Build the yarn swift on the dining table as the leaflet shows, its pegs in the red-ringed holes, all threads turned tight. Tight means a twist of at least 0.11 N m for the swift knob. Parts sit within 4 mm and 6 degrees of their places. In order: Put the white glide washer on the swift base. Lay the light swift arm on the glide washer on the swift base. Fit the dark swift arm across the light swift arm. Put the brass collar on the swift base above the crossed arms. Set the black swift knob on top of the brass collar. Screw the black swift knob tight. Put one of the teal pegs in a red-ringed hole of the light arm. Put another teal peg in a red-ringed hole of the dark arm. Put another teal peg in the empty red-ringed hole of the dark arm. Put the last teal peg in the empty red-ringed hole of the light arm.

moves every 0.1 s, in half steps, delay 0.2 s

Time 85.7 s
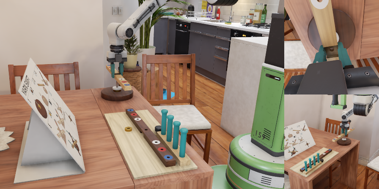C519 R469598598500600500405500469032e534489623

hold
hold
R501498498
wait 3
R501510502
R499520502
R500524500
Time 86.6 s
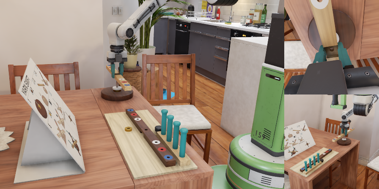C519 R470598598500600500405500469032e534489623

R500524500
R500528500
R501534498e504538501
R504534499e511550503
R502532499500500500516e513544503
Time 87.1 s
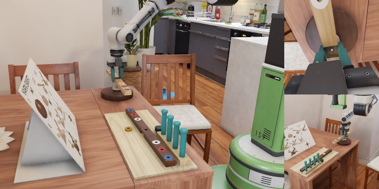C519 R469605598500600500405500469032e533494623

R504520499e506524500
Re498506499
R504500499
hold
hold
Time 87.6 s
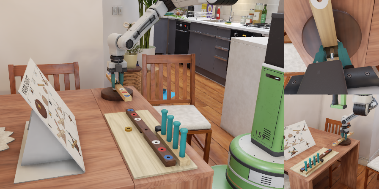C519 R470611598500600500405500469032e535502623

hold
hold
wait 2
R499480498500510500500
R502460491500522500497
R509452477500530500500
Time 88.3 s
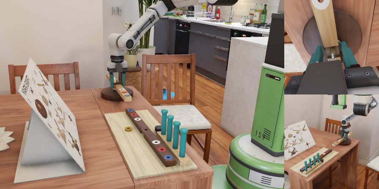C519 R470611598500600500405500469048e535502623

R514458459500536500500
R520474441500538500500
R522488426500538500500
R526498417500538500500e490514494
R527500414500538500500
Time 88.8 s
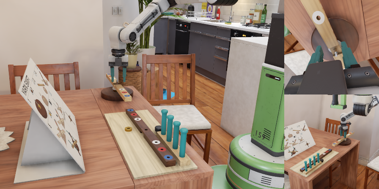C519 R472602590500600500400500496048e537498624

R530500416500540500500
R527500414498540501500
R527502414498538501500
R527502414500538500500
R527500414499540498500e476538477
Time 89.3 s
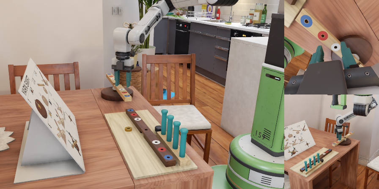C519 R479602568500600500405500530045e534504622

R528500416499540498500e472540472
R528500416500538500500e473544470
R529502414500538500500e475552467
R527500414500540500500e474552463
R527500414500540500500e472554458
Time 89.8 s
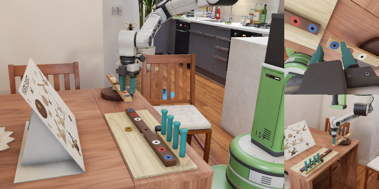C519 R486602546500600500421500561045e528516616

R527500414500538500500e471552452
R528502416500538500500e472552447
R528500416500538500500
R527500414500538500500
R529500414500538500500
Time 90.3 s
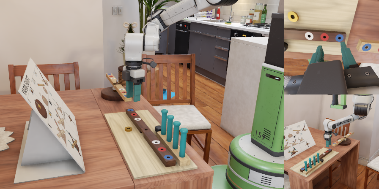C519 R494602523500600500447500585045e520529604

R528500416498540501500
R528500416498540501500
R525504421500538500500e487546427
R518516444500532500500e494536446
R510524468500532500500
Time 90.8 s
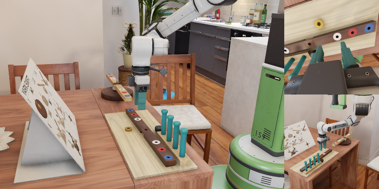C519 R501602501500600500479500598045e515544586

R505520486500560500500
R503508495500594500500
R500500500501612502500e556558483
R499498502501616502500e538536488
R498500501500616500500e541538483
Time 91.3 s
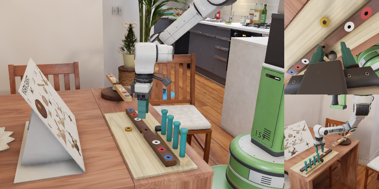C519 R503606493501600500529500596045e520556576

R500500500500608500500
R502500499500568500500
R500500500501526502500
hold
R502500499500500500500
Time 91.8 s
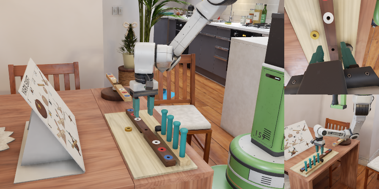C519 R504606493501600500594499535045e532567571

hold
R500510500
R502532499e504500507
R502550501e508502508
R501556502e510504508
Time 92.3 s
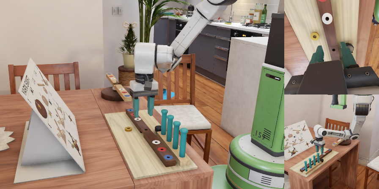C519 R503607493500600500594500533045e533568570

R500550500
R500540500
R502524499
R500510500
hold
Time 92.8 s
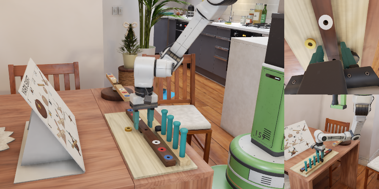C519 R504620493500600500594500533045e535569572

hold
R500498500500500500478
hold
hold
hold
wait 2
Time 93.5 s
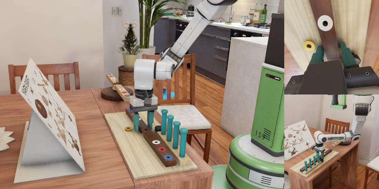C519 R504621493500600500594500533043e535569572

hold
hold
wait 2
R500474500
R500446500
R498414501e479488497
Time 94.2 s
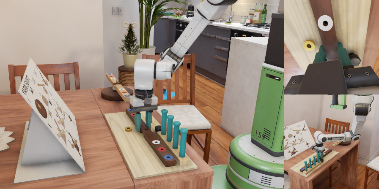C519 R504621493500600500594500533032e535569572

R493396504500498500500e468482496
R475390515500492500500e445460510
R457400526500484500500e418424536
R432424540500478500500e407388562
R414450551500472500500e415368572
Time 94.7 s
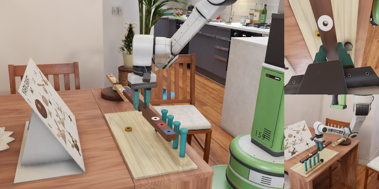C519 R500597495500600500593500537032e528565572

R406474560499468498500e443380568
R406486566499466498500e473414555
R414494576500464500500e499446550
R425496586499462502500e512458553
R443496598498462501500e521460557
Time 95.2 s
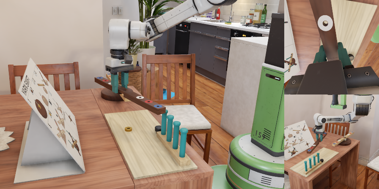C519 R478588509501600500579499561032e511537587

R457496604500462500500e530464560
R472496608500460500500e539464564
R484494612500460500500
R489494617500460500500
R491496616500460500500e557486553
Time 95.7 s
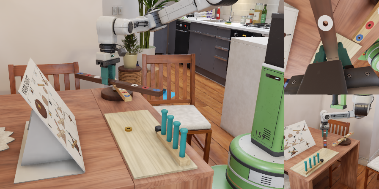C519 R466587536500600500552500585032e517526602

R491496616502462499500e554482548
R490496614502462499500e548474543
R489496617500460500500e546468540
R491496616500460500500e545470536
R492498612500460500500e536476528
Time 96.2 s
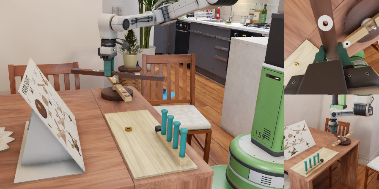C519 R463586566500600500519500598032e531520616

R492506603500460500500e528480522
R493526584502460499500e520492511
R495546559502462499500e509508502
R498554532500470500500e501518496
R499546513500478500500
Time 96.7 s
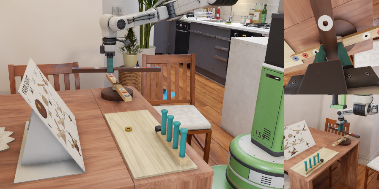C519 R461590592500600500482500598032e540515623

R501524502
R499508498
hold
hold
R502498499
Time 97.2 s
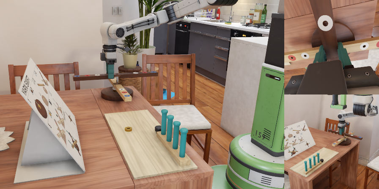C519 R461598595500600500469500595032e540518622

R502504499
R502516499
R500526500
R501530502
R501528502
R500524500
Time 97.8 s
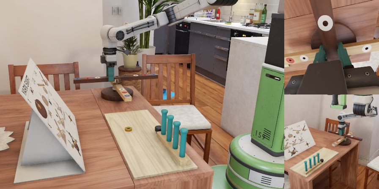C519 R461602595500600500469500595032e540520621

R502518499
R504512499
R503514497
R502520499
R502522499499500498516
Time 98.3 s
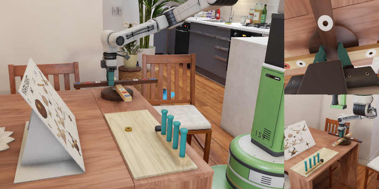C519 R461608595499600500469500595032e540524620

hold
R502502499500500500500
hold
hold
hold
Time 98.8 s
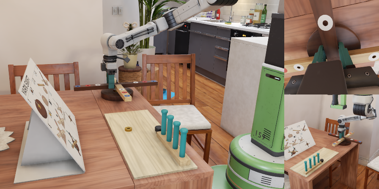C519 R461611595500600500469500595040e540526619

hold
hold
R500474500e500480508
R501450496e502466514
R506436476
R515442448500500500492
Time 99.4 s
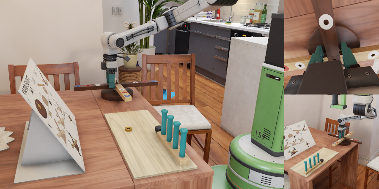C519 R461608595500600500469500595048e540525619

R522468420
R528498402
R531514391e478522481
R531514391
R530512393
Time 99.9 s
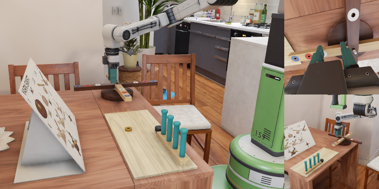C519 R466599577500600500469500595040e539522620

R531514391
R529514391e465532462
R529514391e460530457
R530514393e461532452
R532514392e462536448
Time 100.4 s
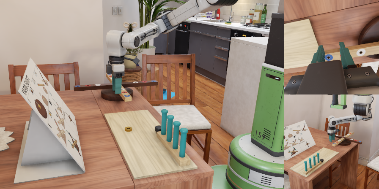C519 R474603548500600500469500595040e531530613

R530514393e460536442
R529514391e459536436
R531514391e461534430
R532512392e464534425
R530512395e465532422
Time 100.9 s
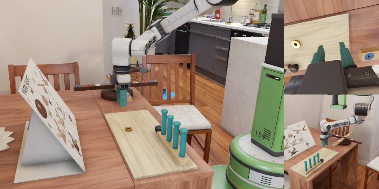C519 R482607520500600500469500595040e521538598

R528512400e470530423
R522510420e477522436
R516508444
R507504471
hold
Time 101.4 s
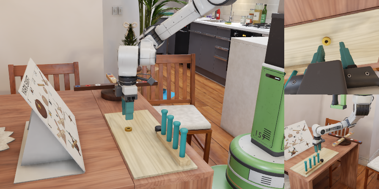C519 R489610495500600500469500595040e512546579

hold
hold
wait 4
R501516502
R502532499
R502542499
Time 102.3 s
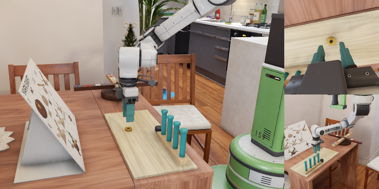C519 R489610493500600500469500595040e511547576

R500540500
R501534502
R502524499
R500514500
hold
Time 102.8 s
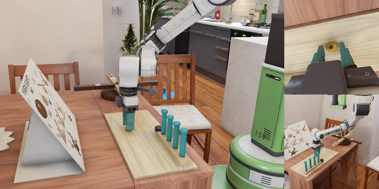C519 R490620493500600500469500595040e514551575

hold
R500498500500500500479
hold
hold
hold
hold
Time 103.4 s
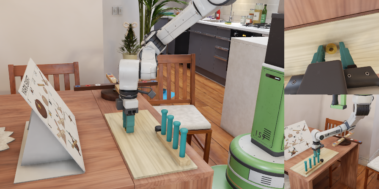C519 R489622493500600500469500595035e514552574

hold
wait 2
R501476502500494500500e489484507
R500450508500486500500e481470515
R494430531500478500500e483454538
R488430559500472500500
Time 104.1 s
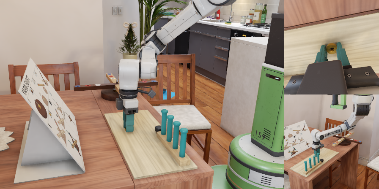C519 R490620493500600500468500595027e514550575

R481446588499470498500
R480470604499472498500
R479482611500474500500e531448587
R480486613502474499500
R478486613502474499500
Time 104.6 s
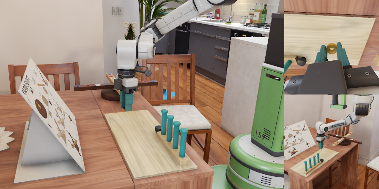C519 R486606510500600499447501585027e514538591

R478486613500474500500
R478484613500474500500
R478484613500474500500e544442559
R478486613502476499500e542444551
R478486613502476499500e543448545
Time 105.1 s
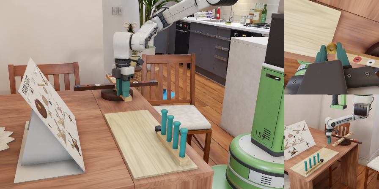C519 R481602540500600500428500570027e525524611

R477486611500474500500e541452539
R477484611500474500500e540454535
R477486611500474500500e534456528
R477486611500474500500
R479484611500474500500
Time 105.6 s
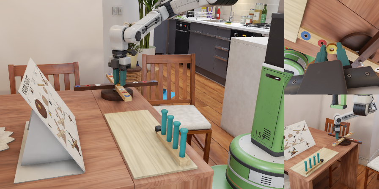C519 R475599569500600500414500552027e536511622

R482488604501474502500
R484504574502478501500
R491520544502484499500
R496518518
R500506506500496500500
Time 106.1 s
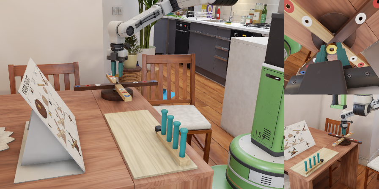C519 R470596596500600500405500531027e543504627

hold
hold
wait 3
R501500498
hold
hold
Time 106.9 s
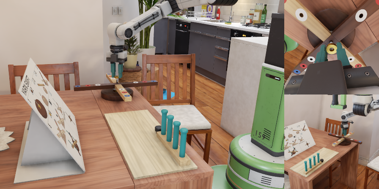C519 R469599598500600500404500527027e543505626

hold
R499510498
R499520498
R500524500
R501522502e497512497
R501522502e497510497
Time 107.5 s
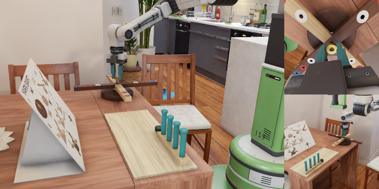C519 R469601597500600500404500527027e542507626

R500522500500500500515e497508497
R500514500
hold
hold
hold
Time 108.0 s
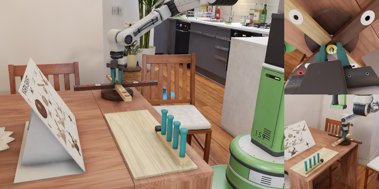C519 R469606598500600500404500527027e541510625

hold
hold
hold
R501484498500488500500
R502470493500474500507
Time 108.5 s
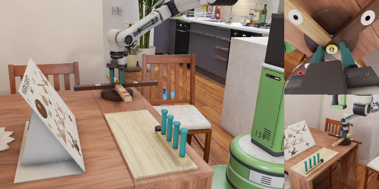C519 R469606598500600500404500527042e541509625

R506466484500464500500
R512476474500460500500
R517486462500460500500
R521496455500460500500
R522500451500460500500
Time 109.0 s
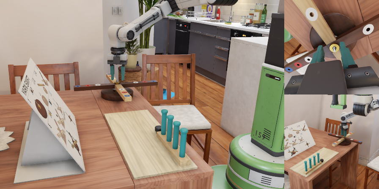C519 R471600594500600500400500501046e542505626

R522500451500460500500e489488497
R522498449500460500500
R524498450500460500500
R522498451498462501500
R522500451499462498500
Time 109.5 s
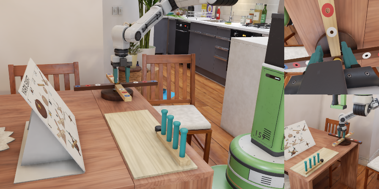C519 R477600581500600501406500465049e539502625

R522500451499460498500
R522500451500460500500
R522500451500460500500
R524500448500460500500
R522500451500460500500
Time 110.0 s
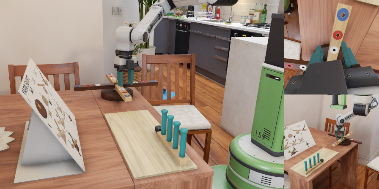C519 R483600568500600500425500434049e535501623

R524500450500460500500
R522500451500460500500
R522498451498460501500
R522498451500462500500
R524500450500462500500
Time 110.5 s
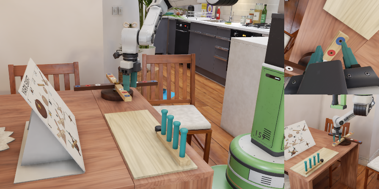C519 R488600555500600501453500412049e529501620

R522500451500460500500
R522500451499460498500
R522498451499460498500
R522498451500460500500
R522500451500460500500
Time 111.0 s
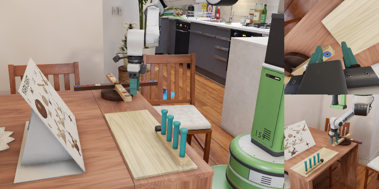C519 R494600542500600500487500401049e521501614

R522500449500460500500
R524500450498460501500
R524500450498460501500
R522500451500462500500
R522498451500462500500
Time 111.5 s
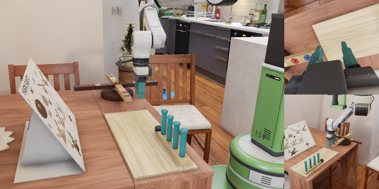C519 R500600529500600500524500403049e511501605

R522498451500460500500
R522500451500460500500
R522500451500460500500
R524498450499460498500
R524498450499460498500
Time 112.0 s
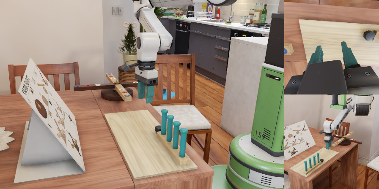C519 R506600516500600500556500417049e501502593

R522500451500460500500
R522500451500460500500
R522500451500462500500
R522498449500462500500
R522500451500460500500
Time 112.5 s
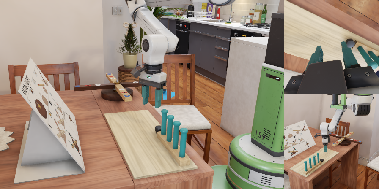C519 R512600503500600500582500443049e493501577

R521502453498460501500
R518506458498460501500
R516514465500460500500
R512524474500462500500
R509530485500466500500
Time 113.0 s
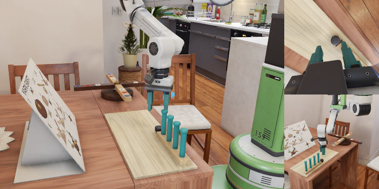C519 R517601491500600500597500476049e488501561

R504530493500470500500
R501520498500482500500
hold
hold
R500500500
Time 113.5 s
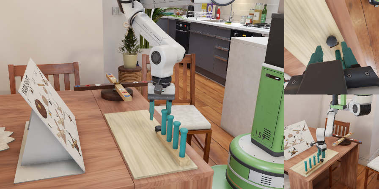C519 R519608488500600500600500500049e487503552

hold
R500502500500492500500
R500504500500478500500
R500510500500468500500
R500518500500466500500
R500530500500474500500
